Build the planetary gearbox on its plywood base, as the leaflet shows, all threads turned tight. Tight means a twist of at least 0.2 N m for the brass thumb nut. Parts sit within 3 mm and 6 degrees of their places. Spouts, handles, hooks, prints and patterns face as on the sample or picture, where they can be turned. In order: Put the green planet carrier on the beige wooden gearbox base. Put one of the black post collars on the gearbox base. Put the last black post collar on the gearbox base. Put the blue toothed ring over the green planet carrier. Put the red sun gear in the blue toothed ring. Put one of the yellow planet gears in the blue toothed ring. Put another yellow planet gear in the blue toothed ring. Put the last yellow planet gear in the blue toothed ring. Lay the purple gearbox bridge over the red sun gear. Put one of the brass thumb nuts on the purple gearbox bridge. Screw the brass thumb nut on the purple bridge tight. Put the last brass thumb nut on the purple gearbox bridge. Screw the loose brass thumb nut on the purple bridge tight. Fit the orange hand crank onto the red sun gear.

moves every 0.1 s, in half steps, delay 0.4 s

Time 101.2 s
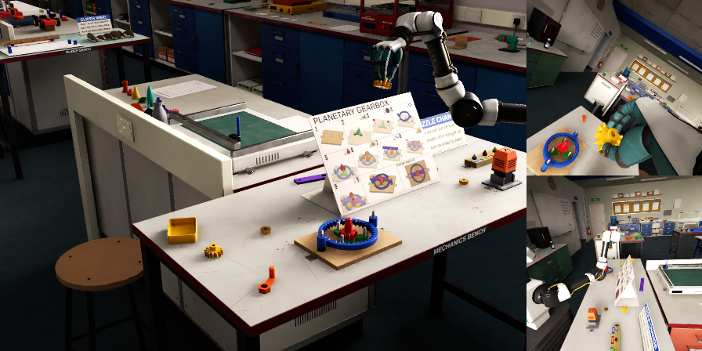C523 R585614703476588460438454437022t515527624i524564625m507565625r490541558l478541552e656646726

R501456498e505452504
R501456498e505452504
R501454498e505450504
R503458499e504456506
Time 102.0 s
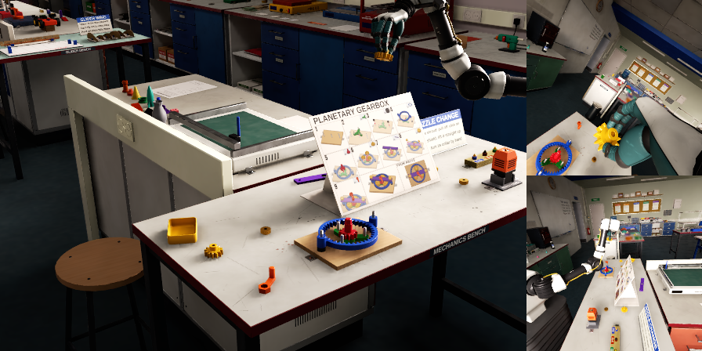C523 R585594703475588460438454437022t515527624i524564625m507565625r490541558l478541552e658624725

hold
hold
hold
B502503497
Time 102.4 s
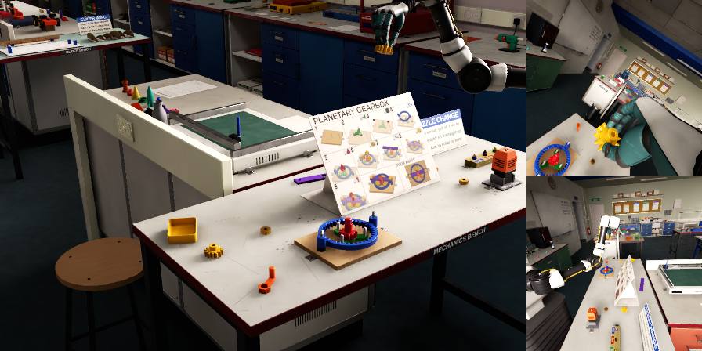C523 R585592702475588460438454437022t515527624i524564625m507565625r490541558l478541552e658623726

B507509492
B512517485
B518525479
B523531473
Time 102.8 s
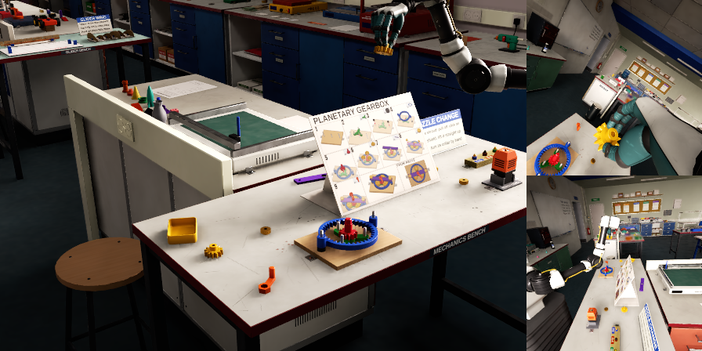C523 R585592703475588460438454437022t515527624i524564625m507565625r490541558l478541552e658623725

B527537468
B531542463
B535546458
B538550455
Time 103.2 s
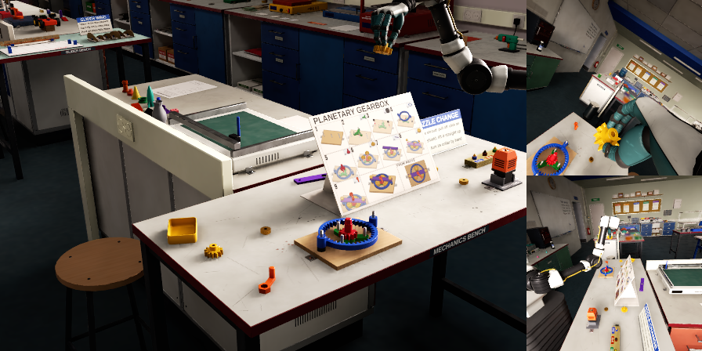C523 R584592702473588461435454440022t515527624i524564625m507565625r490541558l478541552e657623719

B540554452
B542555450
B544557448
B544557448
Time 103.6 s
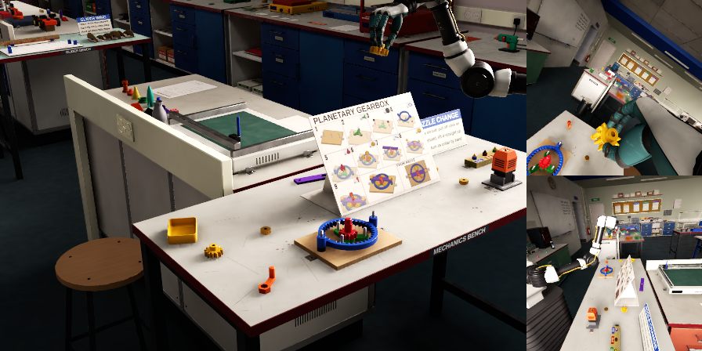C523 R581592699469588465428454448022t515527624i524564625m507565625r490541558l478541552e656622709

B543556450
B542554451
B540552453
B537549456
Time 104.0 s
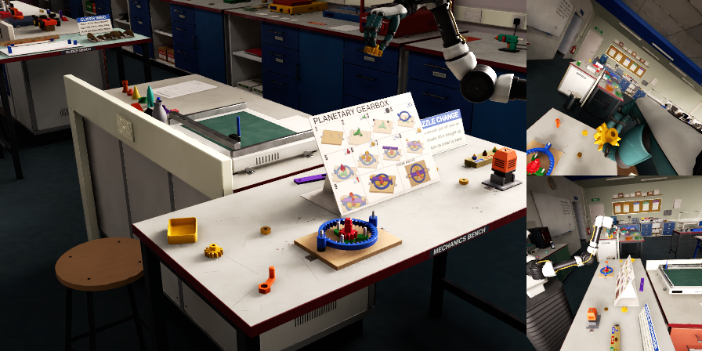C523 R576592697464588470421454460022t515527624i524564625m507565625r490541558l478541552e652622695

B532544461
B529539466
B525533470
B519526476
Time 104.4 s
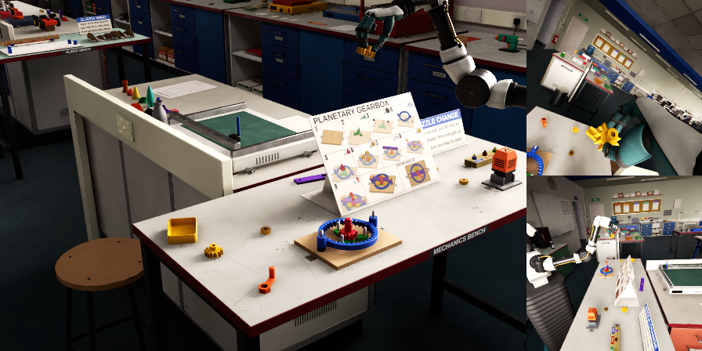C523 R571592696460588475416454471022t515527624i524564625m507565625r490541558l478541552e647622684

B514520482
B509513489
B504506495
hold
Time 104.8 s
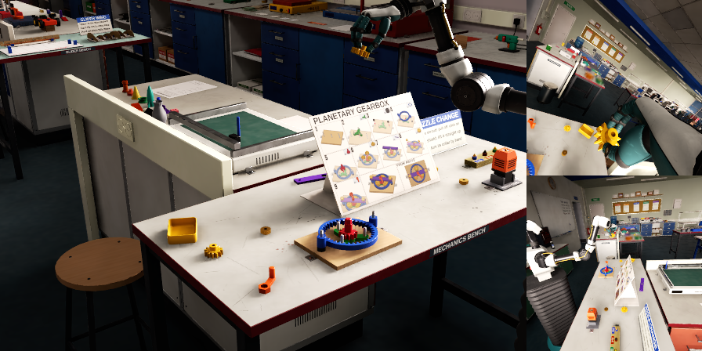C523 R568592696458588479414454479022t515527624i524564625m507565625r490541558l478541552e642623677

hold
hold
hold
hold
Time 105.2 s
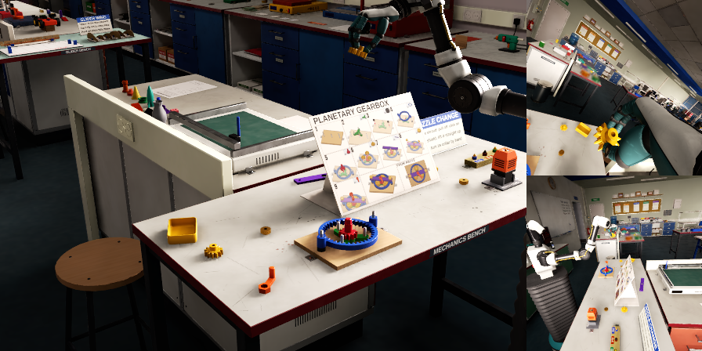C523 R567592696457588480413454481022t515527624i524564625m507565625r490541558l478541552e641623675

hold
hold
hold
R501516492501498498500
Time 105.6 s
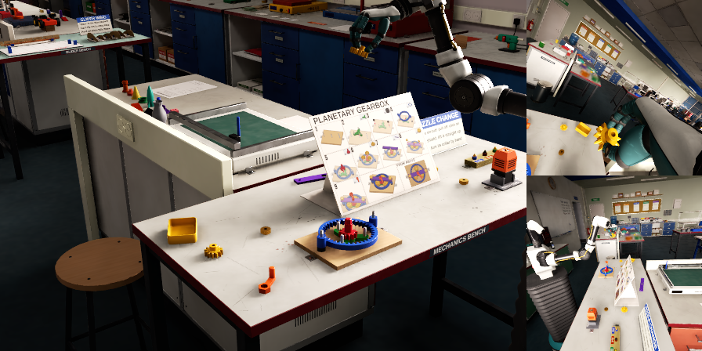C523 R567592696457588480413454481022t515527624i524564625m507565625r490541558l478541552e641622675

R496538482501496496500
R488562473502494494500
R485576468503492492500
R485592463503490491500
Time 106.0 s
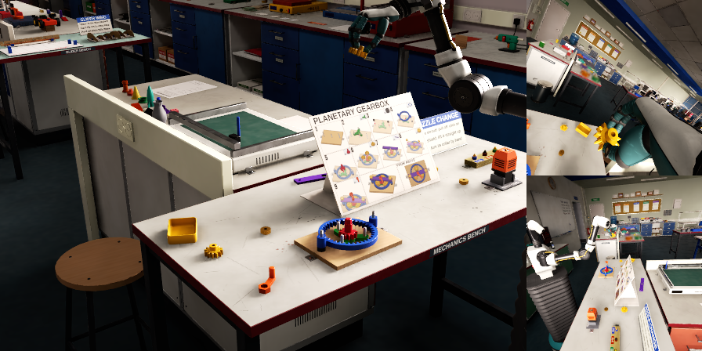C523 R567593696458588480413454481022t515527624i524564625m507565625r490541558l478541552e641623675

R485598463505488491500
R485602461505488491500
R485600461505488491500
R483602461505488491500
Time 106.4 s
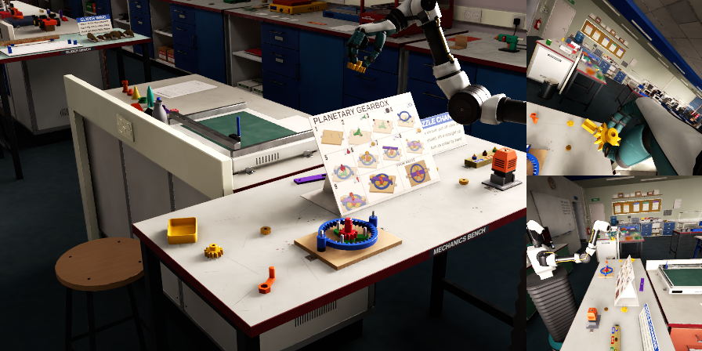C523 R564609690464591480412459476022t515527624i524564625m507565625r490541558l478541552e641636674

R483602461505490491500
R483602461505490491500
R483602461505490491500
R483602461505488491500
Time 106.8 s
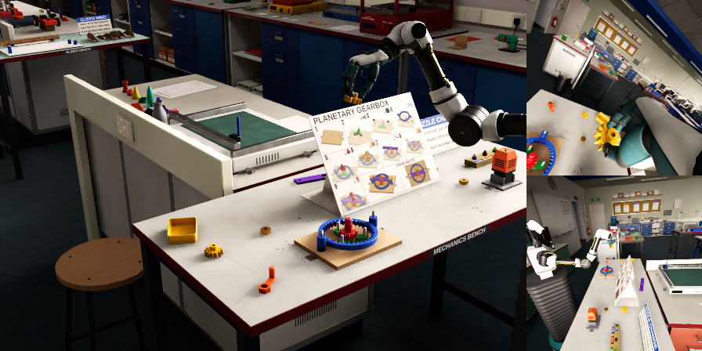C523 R561631683471594480412466467022t515527624i524564625m507565625r490541558l478541552e642650670

R483602461505488491500
R483602461507490492500
R483602461507490492500
R483602461507488492500
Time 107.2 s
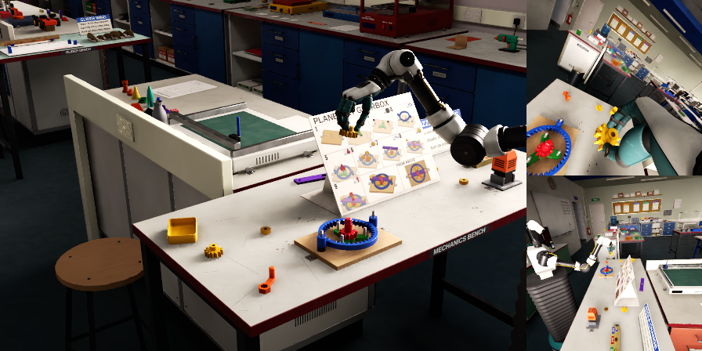C523 R557654675479596482413473459022t515527624i524564625m507565625r490541558l478541552e642661663

R483600461507488492500
R485594463506490494500
R487584468506492494500
R490568473506492496500
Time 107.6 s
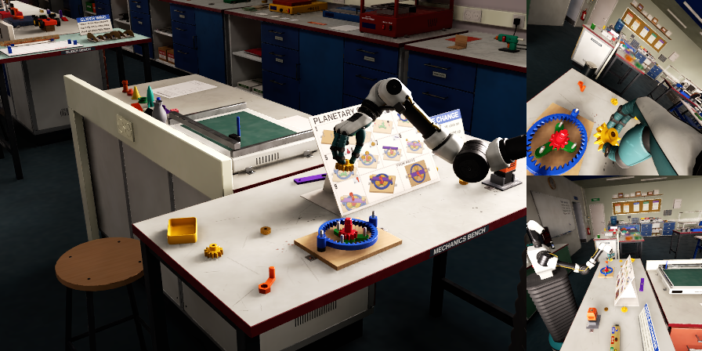C523 R554673669485598484415479452022t515527624i524564625m507565625r490541558l478541552e641669655

R493554477505494497500
R495538484503496497500
R497526489
R498508493
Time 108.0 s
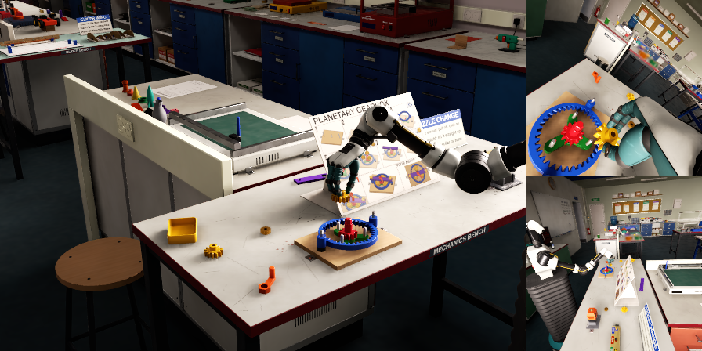C523 R550694662492599488418487444022t515527624i524564625m507565625r490541558l478541552e640672648

hold
hold
hold
R503498497
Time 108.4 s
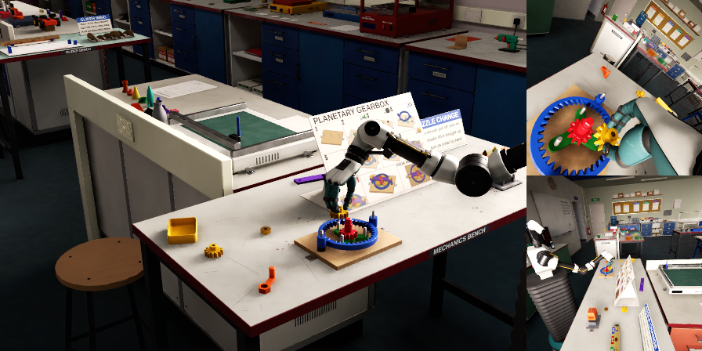C523 R549701660494599489419489443022t515527624i524564625m507565625r490541558l478541552e640672646

R501502496503500499500
R501504496505500497500
R499506496
R499506496503500497500
R501508496
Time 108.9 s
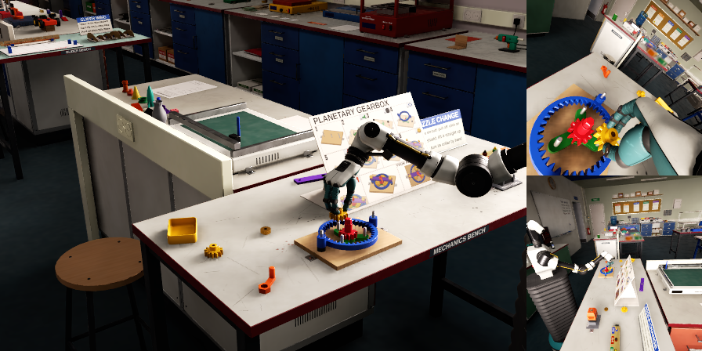C523 R549701659494599489419489443022t515527624i524564625m507565625r490541558l478541552e640672646

R501508498
R503508499
R501506498
R501506496
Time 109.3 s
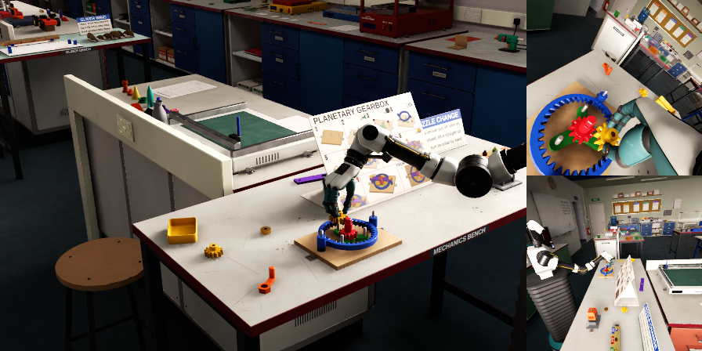C523 R549704659496600491419492443022t515527624i524564625m507565625r490541558l478541552e639672645

R499506496
R501506496
R501506498
R501508498
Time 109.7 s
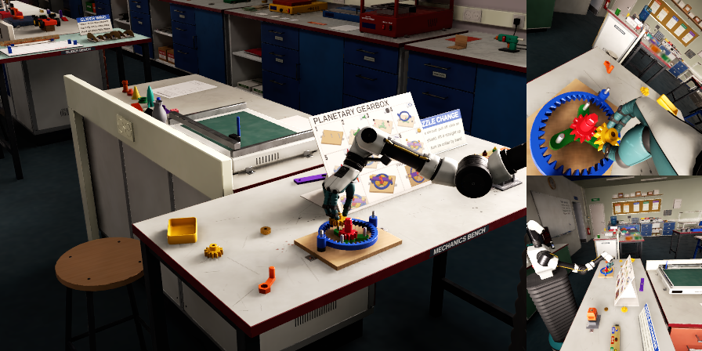C523 R549706659496600491418492443022t515527624i524564625m507565625r490541558l478541552e639672645

R501506498
R503506497
R503506497
R503506497
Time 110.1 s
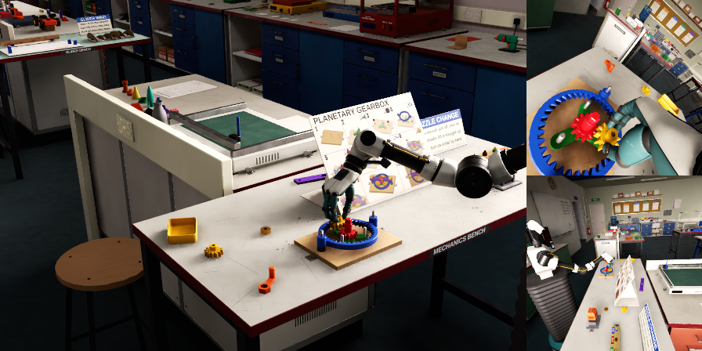C523 R549708659496600491419492443022t515527624i524564625m507565625r490541558l478541552e639672645

R501504498
R501502498
hold
hold
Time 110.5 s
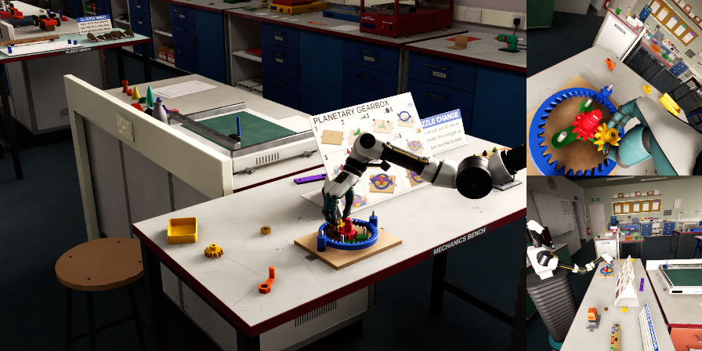C523 R549710659496600492418492443022t515528624i524564625m507565625r490541558l478541552e639673644

Rr500501500
Rt501504499i500499500m500499500r500500501l501500501
Rt500500499i500503500m500502500r500500502l500500503
Rt500497500i500505500m500504500r500500505l500499504
R503496497i500505500m500504500r500499504
Rt500497500m500503500l500499502
